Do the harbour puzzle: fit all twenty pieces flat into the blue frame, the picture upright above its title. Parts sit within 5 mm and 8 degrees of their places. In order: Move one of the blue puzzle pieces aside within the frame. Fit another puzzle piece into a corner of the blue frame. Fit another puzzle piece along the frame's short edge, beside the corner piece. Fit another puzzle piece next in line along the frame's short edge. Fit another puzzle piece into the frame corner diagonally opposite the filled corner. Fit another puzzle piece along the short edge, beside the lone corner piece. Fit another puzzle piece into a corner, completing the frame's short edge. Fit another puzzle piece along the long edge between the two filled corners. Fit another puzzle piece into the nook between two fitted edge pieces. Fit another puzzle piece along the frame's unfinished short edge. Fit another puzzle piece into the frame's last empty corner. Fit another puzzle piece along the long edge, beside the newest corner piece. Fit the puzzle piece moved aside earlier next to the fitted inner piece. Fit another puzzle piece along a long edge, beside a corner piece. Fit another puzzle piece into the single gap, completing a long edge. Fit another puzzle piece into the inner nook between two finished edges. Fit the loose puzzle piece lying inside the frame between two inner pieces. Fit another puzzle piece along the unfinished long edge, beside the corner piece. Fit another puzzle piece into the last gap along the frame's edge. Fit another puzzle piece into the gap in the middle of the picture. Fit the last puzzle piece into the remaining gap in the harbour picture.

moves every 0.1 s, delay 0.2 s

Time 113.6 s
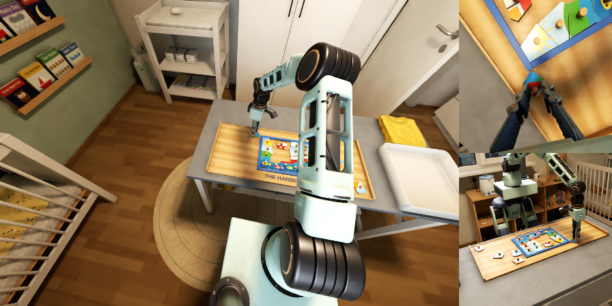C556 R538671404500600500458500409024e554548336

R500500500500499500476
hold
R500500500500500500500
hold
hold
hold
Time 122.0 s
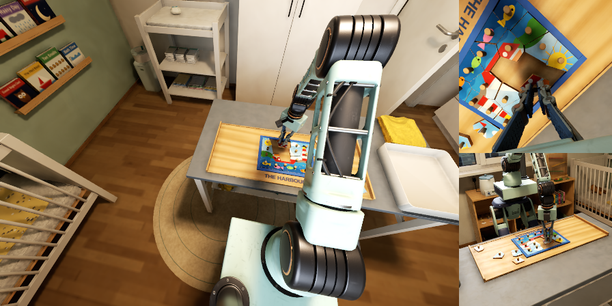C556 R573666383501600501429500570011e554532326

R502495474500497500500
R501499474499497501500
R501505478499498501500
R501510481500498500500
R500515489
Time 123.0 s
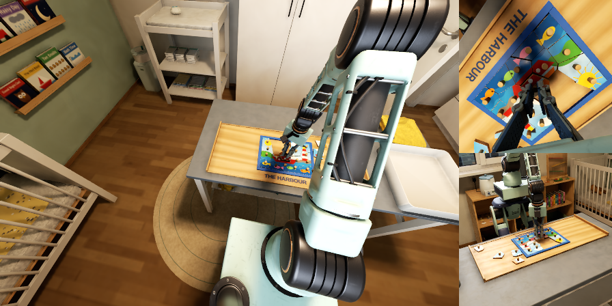C556 R574668365500600500424500565011e557525319

R500503501500499500500
R500506501
R500507500
R500507499
R501504498
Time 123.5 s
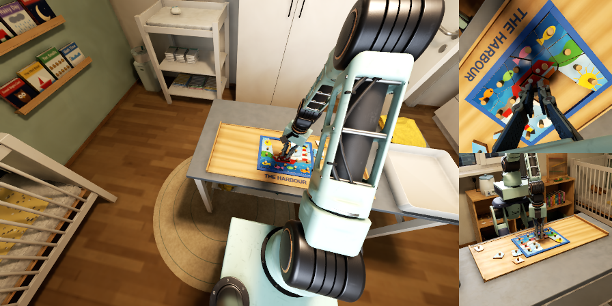C556 R574669365500600500424500565011e557526321

hold
R500501499
R500501500
hold
R500501500500500500513
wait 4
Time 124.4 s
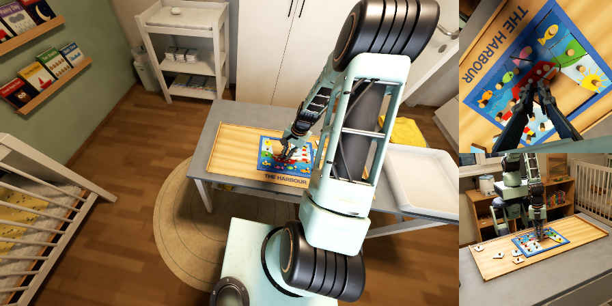C556 R575671365500600500424500565011e558527321

hold
hold
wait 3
R500490500500501500500
R502481500500502500500
R510481499500507500500
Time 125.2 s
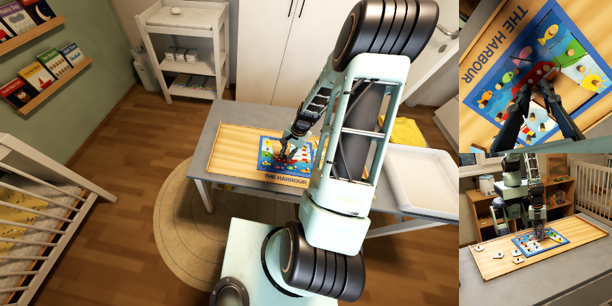C556 R575672365500600500424500565024e558527321

R520486499500513500500
R534492498500518500500
R547496497500522500500
R556498497500525500500
R559500496500526500500
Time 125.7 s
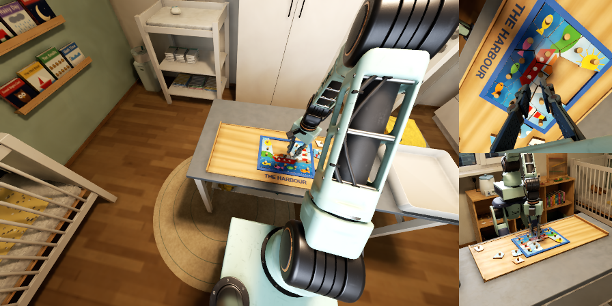C556 R583663364500600500437500578024e560523317

R561500496500526500500
R560500496500526500500
R558500496500525499500
R552501496500523499500
R543500497500519499500
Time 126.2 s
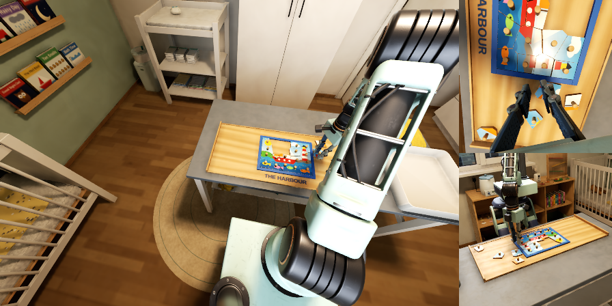C556 R615663362500600500481500598024e573530319

R537501498501516499500
R526505499501511499500
R515509499500506500500
R507506500500503499500
hold
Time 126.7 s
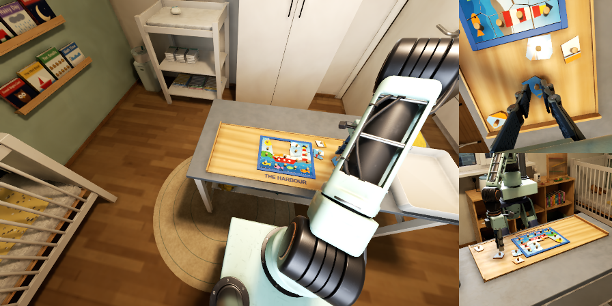C556 R637664361500600500515500599024e583539320

hold
hold
R500507501
R499512501
R499514500
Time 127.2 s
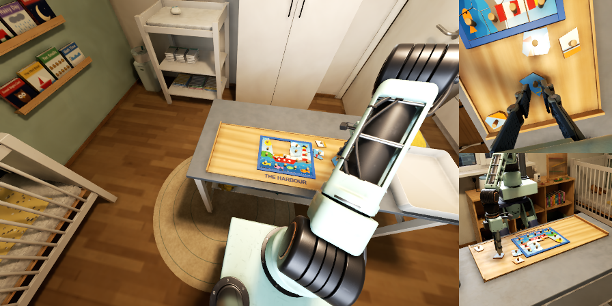C556 R639666361501600500517500598024e584540321

R500511500
hold
R500501500
hold
hold
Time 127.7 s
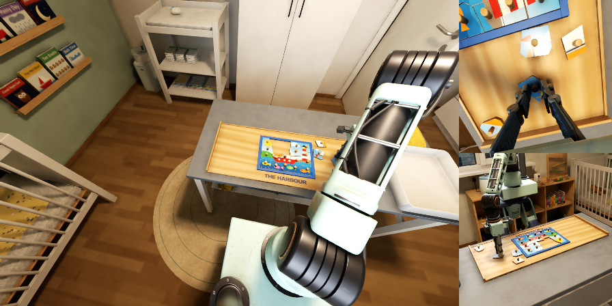C556 R639671361501600500517500598024e585543322

R500500500500500501476
hold
R500500500500500500500
hold
hold
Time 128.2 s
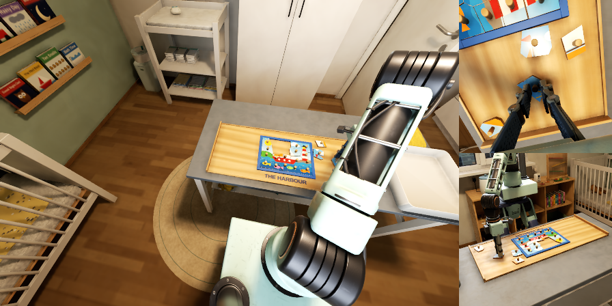C556 R639671361500600500517500598016e585544322

hold
R500499500
R500493500
R499485500500499500500
R494481502500494500500
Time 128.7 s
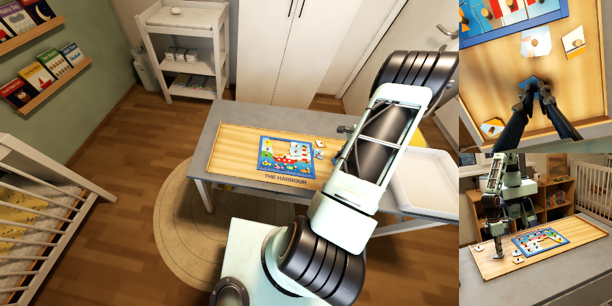C556 R639671361500600500517500598011e585543322

R487481505500488500500
R477486509500478500500
R469491512499470500500
R463495514499463500500
R459498516500458501500
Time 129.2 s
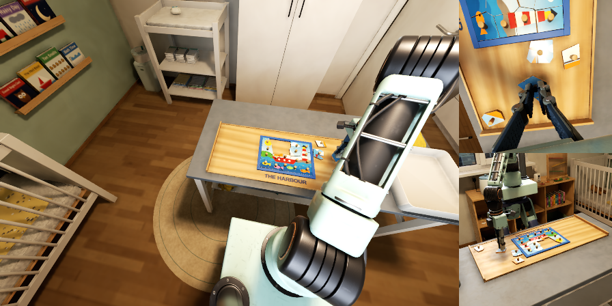C556 R633662363500600501498499600011e581536320

R455500517500455501500
R452500518500452501500
R451500519500451500500
R449500519500449501500
R450500519500450501500
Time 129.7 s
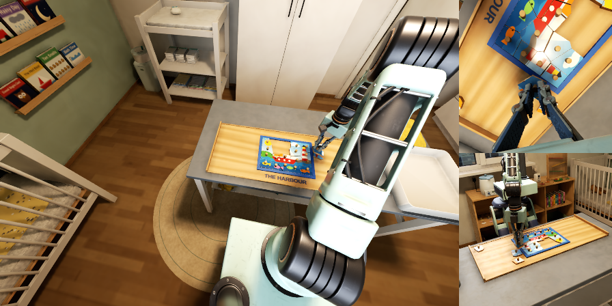C556 R610661372500600500427500568011e574531319

R452500518501451501500
R453500518501452501500
R457500517500456500500
R462500515500462500500
R466501512500466501500
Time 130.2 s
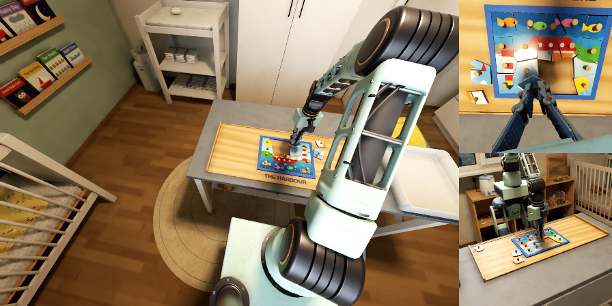C556 R583661382500600500402500480011e569530320

R475505509501475501500
R481510508501484501500
R489515505500492500500
R496517501500497500500
R499512500
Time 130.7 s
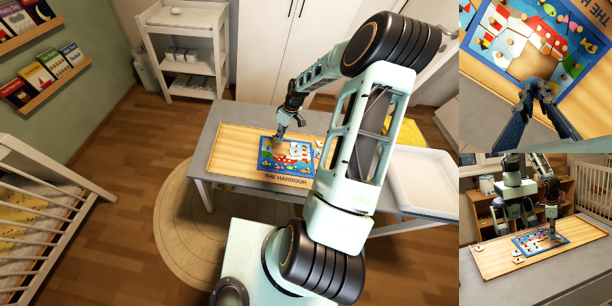C556 R567663388499600500427500431011e566533324

hold
hold
hold
R501500499500499500500
R501500500
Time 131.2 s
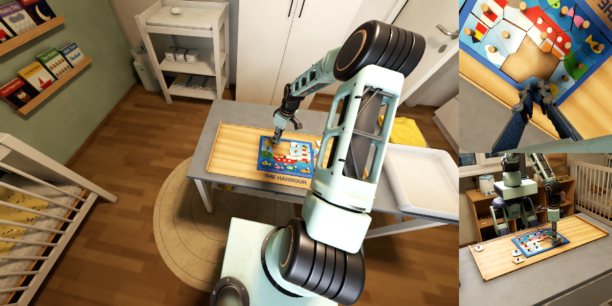C556 R565668389499600500429500429011e566536326

R501501500
R500503500
R500506500
R500507500
R499506501
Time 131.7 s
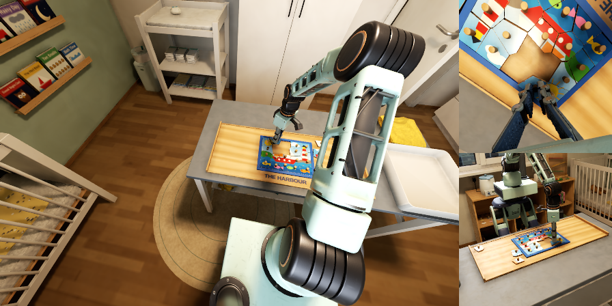C556 R566669389499600500430500429011e566536326

R499504502
R499502501500499499500
hold
R500501500500500500500
hold
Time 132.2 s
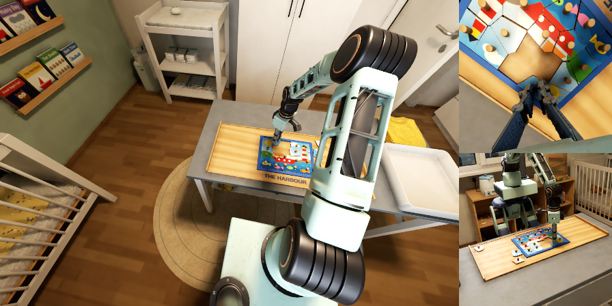C556 R565671389500600500431500428011e566538328

R500501500500500500513
hold
hold
hold
hold
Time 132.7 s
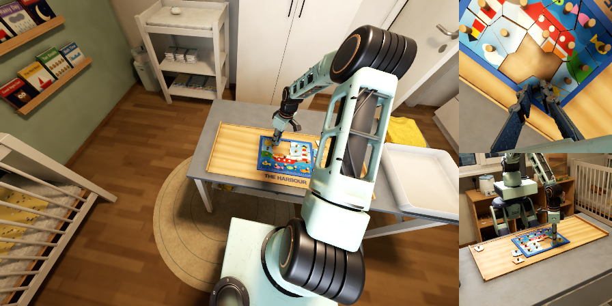C556 R566671389500600500430500428024e566538328

hold
R500491501
R501482500500502500500
R509481496500505500500
R519487492500507500500
R533492488500510500500
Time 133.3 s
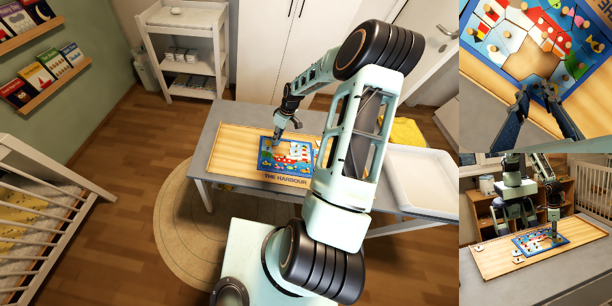C556 R566666389500600501429500430024e565536326

R544495485500512500500
R554497482500513501500
R558500479499513501500
R560501478499512500500
R558501479500512499500
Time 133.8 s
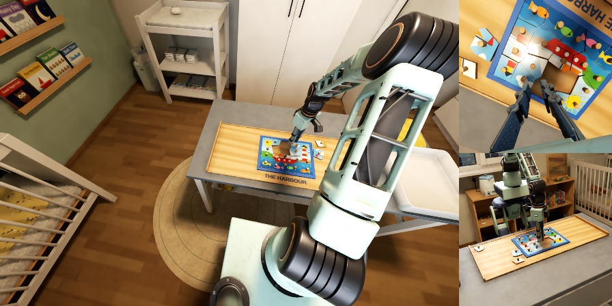C556 R589663381499600501416500446024e574532320

R551500482500511499500
R542500485500509500500
R530505490500506500500
R518508494500503500500
R507507497500501499500
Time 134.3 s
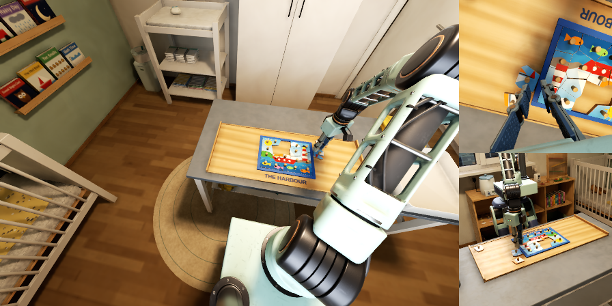C556 R616663371499600500407500464024e587533314

hold
hold
hold
R500506501
R500513501
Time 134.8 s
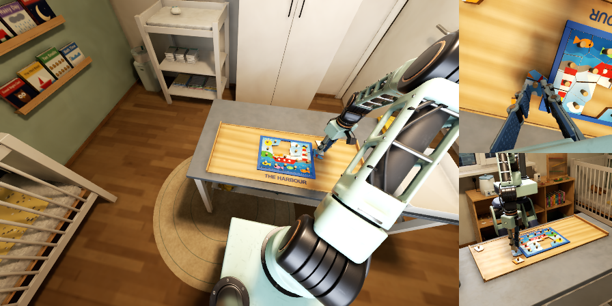C556 R619666370500600501406500465024e589535313

R500514501
R500511500
hold
hold
R500500500
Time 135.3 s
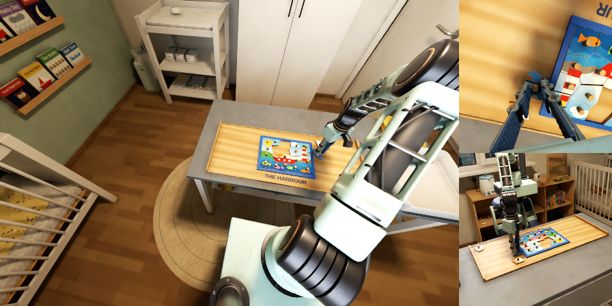C556 R619671370500600500406500465024e590539315

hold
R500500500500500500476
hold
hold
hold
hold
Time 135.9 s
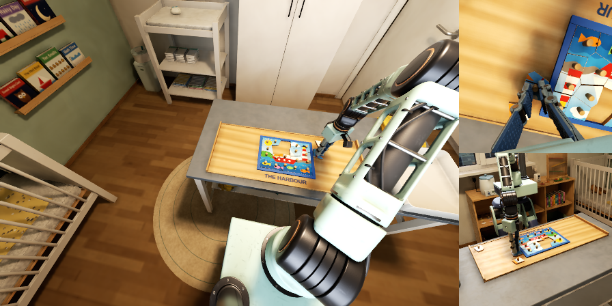C556 R619671370500600501406500465012e590539315

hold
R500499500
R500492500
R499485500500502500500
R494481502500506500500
